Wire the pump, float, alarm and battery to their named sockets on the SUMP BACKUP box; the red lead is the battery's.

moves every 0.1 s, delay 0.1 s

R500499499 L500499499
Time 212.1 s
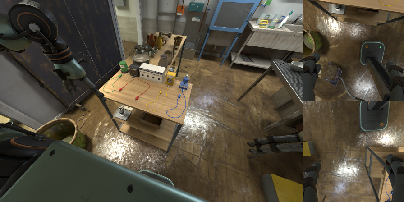C550 R600580269500600500405500532126t500425646i512574647m488574647e625507195 L437570324500600500595500468126t500575645i512426647m488426647e373526279

R500498499 L500498499e500498500
R500494498e501495500 L500493498e499498501
R499488499e501490500 L500488499e500491501
R500482499e500483500 L499482499e500483500
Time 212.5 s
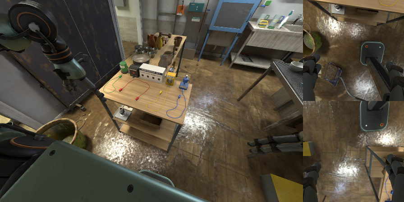C550 R600580269500600500405500532126t500425646i512574647m488574647e625507195 L437570323500600500595500468126t500575645i512426647m488426647e373526279

R500478498e498477500 L499478499e501473497
R500473498e494471499 L500473498e504460491
R500473499e495472499 L500473498e504462492
R500478499e499477500 L500477498e501475498
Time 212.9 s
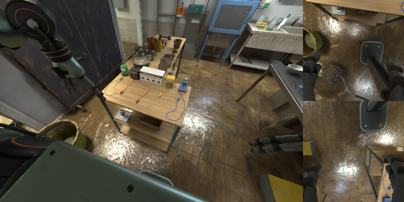C550 R600578269500600500405500532126t500425646i512574647m488574647e623504195 L437568323500600500595500468126t500575645i512426647m488426647e374521276

R499479499e501480501 L500479500e500480501
R499479500e501480501 L500479500e499481502
R500478499e500478500 L500478499e500478499
R500479499e500479500 L500479499e500479500
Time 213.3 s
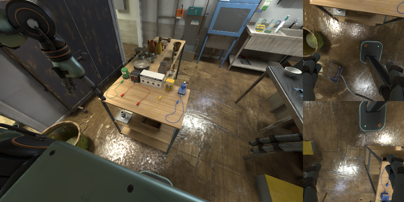C550 R600578269500600500405500532126t500425646i512574647m488574647e624504194 L437568323500600500595500468126t500575645i512426647m488426647e374521276

R500479498e500480500 L500479498e500481501
R499478498e500479500 L500478498e500480500
R500479499e500480500 L499479499e500481501
R500478499e499478500 L499478499e501477499
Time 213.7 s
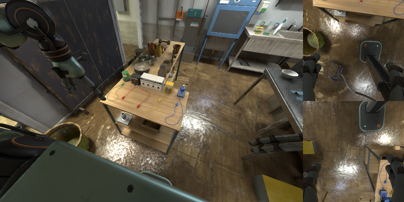C550 R600578269500600500405500532126t500425646i512574647m488574647e624505195 L437568324500600500595500468126t500575645i512426647m488426647e374521277

R500480499e500480500 L500480499e500480500
R500480499e501481500 L500480498e499482501
R499479498e500480500 L500479498e500480500
R499480498e500481500 L500479499e500481500
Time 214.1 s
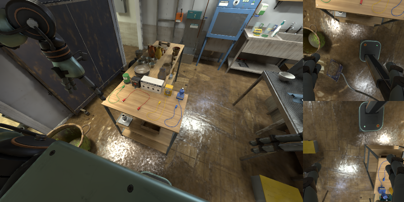C550 R600578269500600500405500532126t500425646i512574647m488574647e624504195 L437568323500600500595500468126t500575645i512426647m488426647e374521276

R500481498e503483501 L500481499e498487504
R500487499e506489502 L500487498e496501510
R500492499e504494501 L500492499e497503507
Le499501502
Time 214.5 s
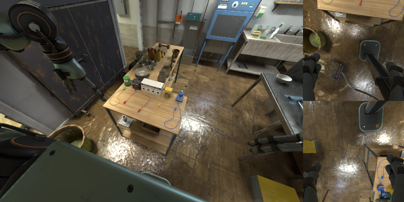C550 R600580269500600500405500532126t500425646i512574647m488574647e625507195 L437570324500600500595500468126t500575645i512426647m488426647e373527279

hold
hold
hold
B501502498
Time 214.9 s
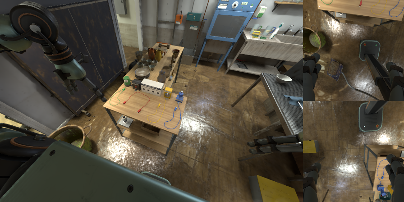C550 R600580269500600500405500532126t500425646i512574647m488574647e626507195 L437570324500600500595500468126t500575645i512426647m488426647e373527279

B502507490
B505515477
B509523464
B513531453
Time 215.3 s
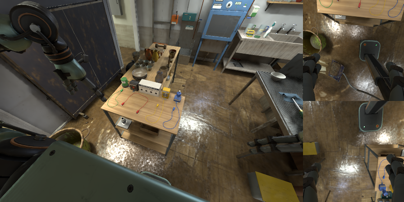C550 R600580269500600500405500532126t500425646i512574647m488574647e624507197 L437570324499600500595501468126t500575645i512426647m488426647e372527281

B516538443
L496501502 B518543435
B519547429
B520548427
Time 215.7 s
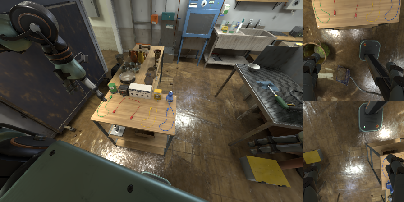C550 R600580269500600500405500532126t500425646i512574647m488574647e629507197 L437570324500600500595500468126t500575645i512426647m488426647e375527274

B522549423
B522548424
B520546428
B518543433
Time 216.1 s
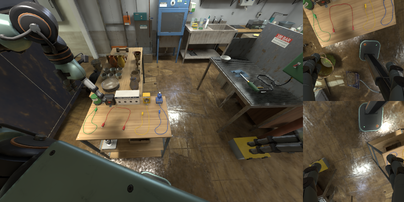C550 R600580269500600500405500532126t500425646i512574647m488574647e626507195 L437570324500600500595500468126t500575645i512426647m488426647e374527279

B516540439
B513533449
B510526460
B507519471
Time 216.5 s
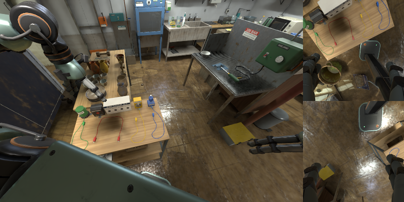C550 R601580269500600500405500532126t500425646i512574647m488574647e627508194 L438571323500600500595500468126t500575645i512426647m488426647e375527278

B504511484
hold
hold
hold
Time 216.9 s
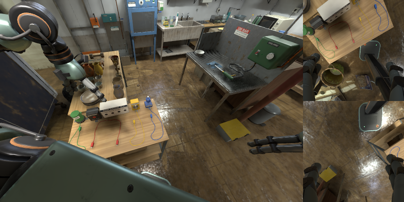C550 R600580269500600500405500532126t500425646i512574647m488574647e626508194 L437570323500600500595500468126t500575645i512426647m488426647e373527279

hold
hold
hold
hold
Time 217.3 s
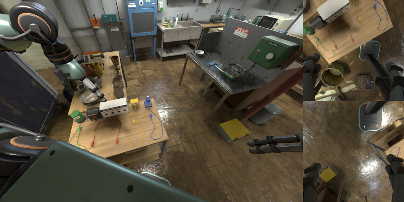C550 R600580269500600500405500532126t500425646i512574647m488574647e625507195 L437570324500600500595500468126t500575645i512426647m488426647e373527279

hold
hold
hold
hold
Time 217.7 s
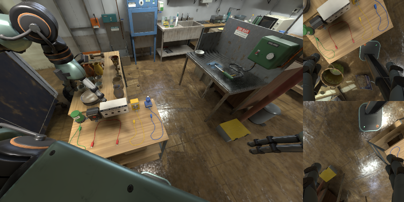C550 R600580269500600500405500532126t500425646i512574647m488574647e625507195 L437570323500600500595500468126t500575645i512426647m488426647e373527279

L500500498499500499500
L502502498498499498500
L504504497496498497500
L506505495495498496500
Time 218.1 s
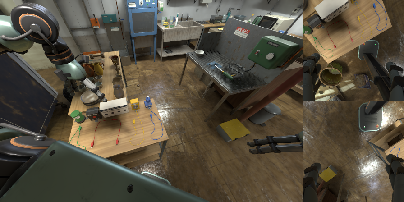C550 R600580269500600500405500532126t500425646i512574647m488574647e626507195 L439571323502600496595497470126t500575645i512426647m488426647e373528280

L509506493493498495500
L511507491491497494500
L512508490489496492500
L515509489487495491500
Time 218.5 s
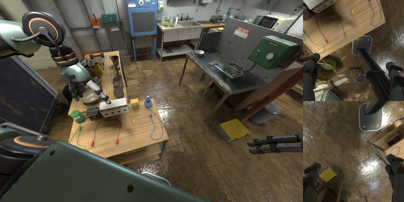C550 R600580269500600500405500532126t500425646i512574647m488574647e625507195 L443575320512598484596484475126t500575645i512426647m488426647e373533283

L515510489485494490500
L516509487483494490500
L519508486482493489500
L520506484479492489500e500524506
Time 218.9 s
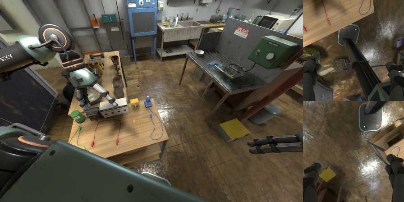C550 R600580269500600500405500532126t500425646i512574647m488574647e626507195 L451579314529588462593465491126t500575645i512426647m488426647e373540286

L520504484477491488500e502533508
L520502485475490488500
L518500487473490488500
L518498489470489487500
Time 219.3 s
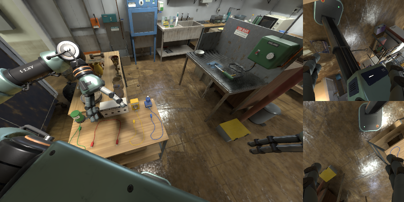C550 R600580269500600500405500532126t500425646i512574647m488574647e625507195 L461579307550561439585451521126t500575645i512426647m488426647e374553289

L516496491468489487500
L514495495466489488500
L511494499463488488500
L508494504462488488500
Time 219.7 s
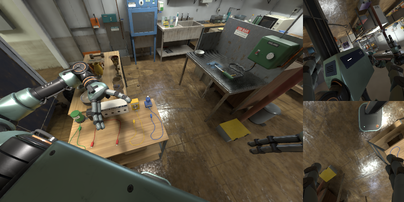C550 R600580269500600500405500532126t500425646i512574647m488574647e625507195 L468576305569514429569458559126t500575645i512426647m488426647e376570286

L505496510460487488500
L501500517457486487500
L498506526455484488500
L498515537452481490500
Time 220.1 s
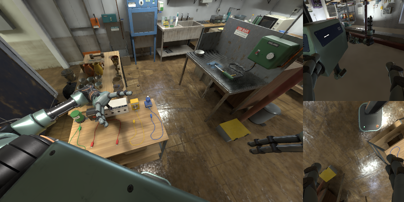C550 R600580269500600500405500532126t500425646i512574647m488574647e625507195 L469575314580460455548497588126t500575645i512426647m488426647e379586275

L499523544454479494500
L502528545461480499500
L504530542468482503500
L505530538474484506500
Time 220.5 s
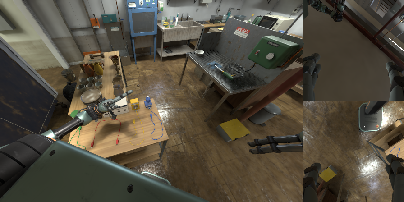C550 R600580269500600500405500532126t500425646i512574647m488574647e625507195 L469587335584446510522549584126t500575645i512426647m488426647e383596263

L505530536477485509500
L503531535479485510500
L500531532481485510500
L498532531481485510500
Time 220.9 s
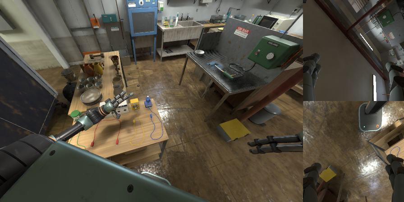C550 R600580269500600500405500532126t500425646i512574647m488574647e625507195 L471601352583466544496575566126t500575645i512426647m488426647e385598260

L495533528481485510500
L491534525481484510500
L487535523481484510500
L483535520481484509500
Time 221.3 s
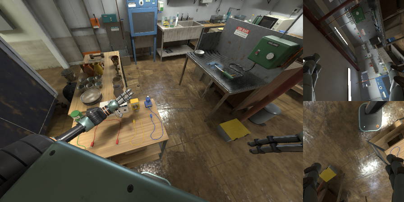C550 R600580269500600500405500532126t500425646i512574647m488574647e625507195 L466619366571497570470589534126t500575645i512426647m488426647e385599259

L480536517482483509500
L477536513482483509500
L475534509482483508500
L473533505483482508500
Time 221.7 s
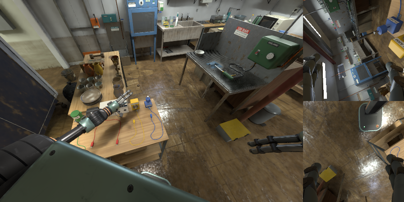C550 R600580269500600500405500532126t500425646i512574647m488574647e625507195 L457633371553523582455589504126t500575645i512426647m488426647e386600258

L471531501484482508500
L468529498484482509500
L468527495484482509500
L469524492485483509500
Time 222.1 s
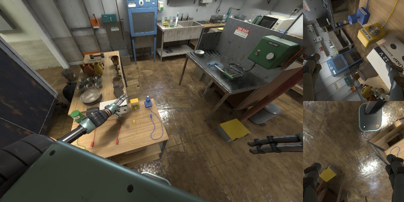C550 R600580269500600500405500532126t500425646i512574647m488574647e625507195 L441649371523551583448578466126t500575645i512426647m488426647e386600257

L468522490486484510500
L470519488487486510500
L472517487486488511500
L475515486485491512500
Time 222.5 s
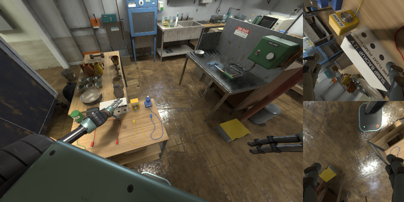C550 R600580269500600500405500532126t500425646i512574647m488574647e625507195 L429657366500567575446563444126t500575645i512426647m488426647e387601257

L479512486484494513500
L483510486482499513500
L489507487482504512500
L494504490483507510500
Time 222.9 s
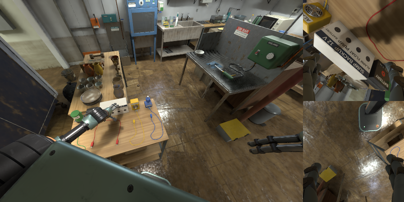C550 R600580269500600500405500532126t500425646i512574647m488574647e625507195 L422662360485582556438536431126t500575645i512426647m488426647e389603261

L499502491483510507500
L502500492485512505500
L503499493487512504500
L505498494488512503500
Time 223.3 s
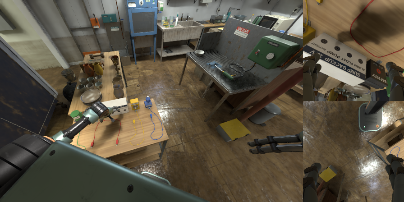C550 R600580269500600500405500532126t500425646i512574647m488574647e625507195 L422663357485591539424514437126t500575645i512426647m488426647e391604266

L506496495489512502500
L506496495490512501500
L506496495491512500500
L506495496492512500500
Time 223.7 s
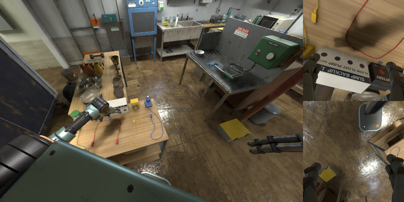C550 R600580269500600500405500532126t500425646i512574647m488574647e625507195 L425662354489596525412503452126t500575645i512426647m488426647e392605270

L505495496493511500500
L505495496494510499500
L505496496495509499500
L504496497496508499500
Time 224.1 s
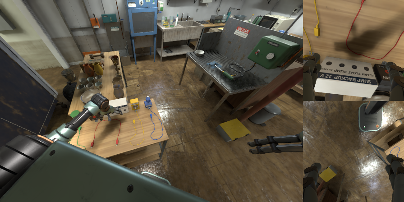C550 R600580269500600500405500532126t500425646i512574647m488574647e625507195 L427660353493598519407500464126t500575645i512426647m488426647e393605272

L504496498496507499500
L503496498496505499500
L502497498498504499500
L501498498499503499500
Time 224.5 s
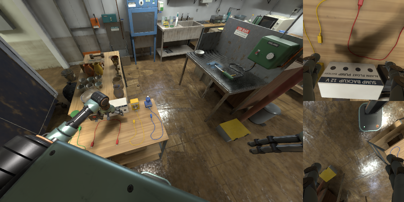C550 R600580269500600500405500532126t500425646i512574647m488574647e625507195 L429659352496599514404500473126t500575645i512426647m488426647e393605274

L501498498499502500500
hold
hold
hold
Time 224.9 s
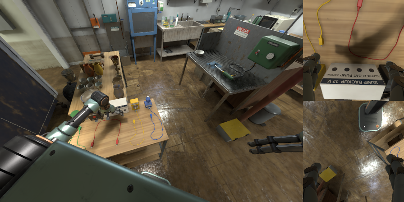C550 R600580269500600500405500532126t500425646i512574647m488574647e625507195 L429659352496599513403500474126t500575645i512426647m488426647e394605274

hold
hold
L499499498
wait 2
L498499498t500499500i500501500m500501500
